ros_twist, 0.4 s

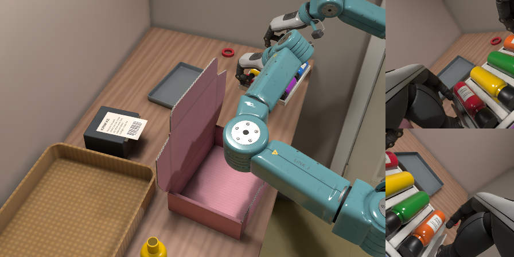R 738 -135 129, 9 -5 -99, 90 42 6, 21, tips 14 22 125, 15 72 125, 6 43 74. L 672 47 127, 9 -7 -99, -97 -23 -7, 21, tips 13 -22 124, 15 -71 125, 6 -43 74. Base. Camera -8 846 960, 54 -47 -69, -65 -76 1

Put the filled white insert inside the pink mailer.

right_twist: {linear: {x: 0.000, y: 0.000, z: 0.000}, angular: {x: 0.00, y: 0.00, z: 0.00}}
right_gripper: {position: 0.006}
right_thumb: {thumb_x: 0.002, thumb_y: 0.001, thumb_z: -0.003}
right_index: {index_x: 0.000, index_y: 0.000, index_z: 0.000}
right_middle: {middle_x: 0.000, middle_y: 0.000, middle_z: 0.000}
left_twist: {linear: {x: 0.000, y: 0.000, z: 0.000}, angular: {x: 0.00, y: 0.00, z: 0.00}}
left_gripper: {position: 0.006}
left_thumb: {thumb_x: -0.030, thumb_y: 0.002, thumb_z: 0.004}
left_index: {index_x: 0.000, index_y: 0.007, index_z: 0.000}
left_middle: {middle_x: 0.002, middle_y: 0.000, middle_z: -0.003}
cmd_vel: {linear: {x: -0.024, y: 0.004}, angular: {z: 0.028}}
